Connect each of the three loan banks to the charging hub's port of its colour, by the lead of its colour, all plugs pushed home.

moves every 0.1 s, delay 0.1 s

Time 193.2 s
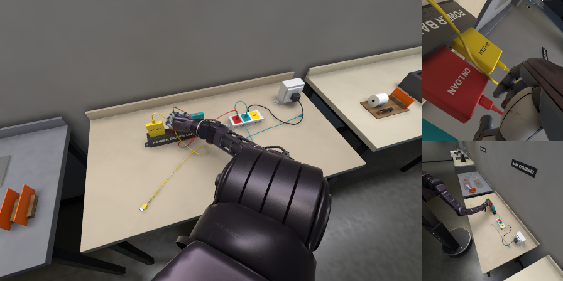C553 R464643389462513591408499461014t514521590i514558591m505536562r492534555l482533550e539611309 E439553

R511484472
R511484471
R509487476
R507491483
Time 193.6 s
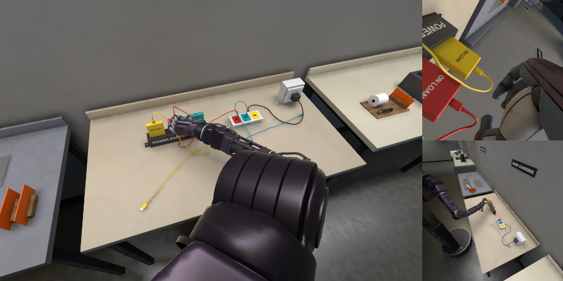C553 R469637377462513591408499461013t514521590i514557591m505536562r492534555l482533550e552609302 E439553

R503496491
hold
hold
hold
hold
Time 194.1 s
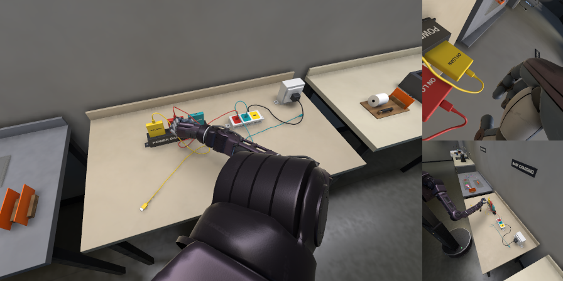C553 R470636375461513591408499461013t514521590i514557591m505536562r492534555l482533550e554609300 E439553

R498499496497501500500t500499500i500501500
R496499492493502500500
R493498486487504501500
R491497481482506502500
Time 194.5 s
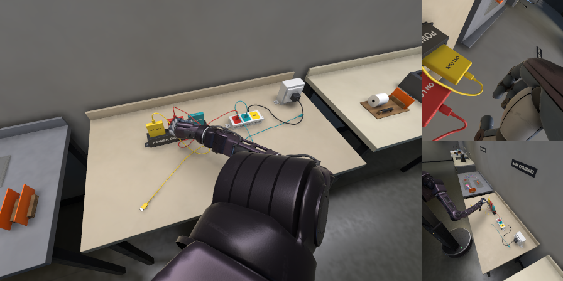C553 R469635373463519591407496463014t514520591i514558591m505536562r492534555l482533550e555608300 E439553

R490497477478507502500
R489497476477508502500
R489498476476508501500
R489498476476507501500
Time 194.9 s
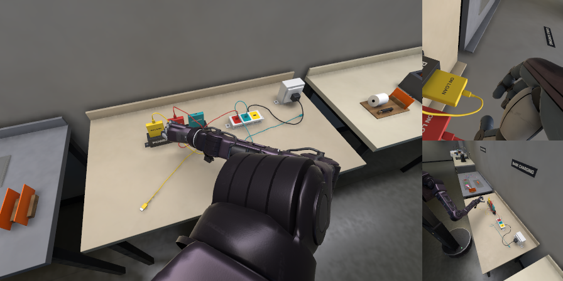C553 R465635364472545585404484477014t514520591i514558591m505536562r492534555l482533550e558604303 E439553

R489498477476507502500
R488497477476508502500e496493513
R489497477476508502500e494495513
R489498477476507502500e493497510
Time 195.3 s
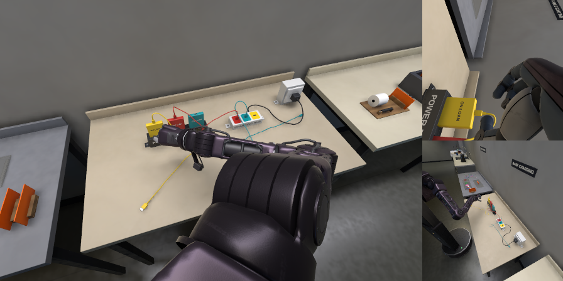C553 R461635354479571567403477494014t514520591i514558591m505536562r492534555l482533550e557602307 E439553

R489498478476507502500
R489498478476507501500
R490499477476508501500
R490500478476508502500
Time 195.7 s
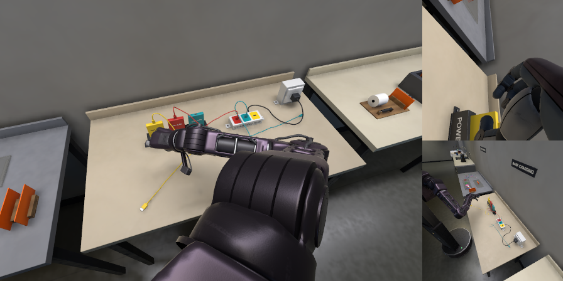C553 R458636344483589542404476513014t514520591i514558591m505536562r492534555l482533550e554602311 E439553

R490504478477507502500
R490510478478507502500
R490520478480506501500
R490528478481506501500
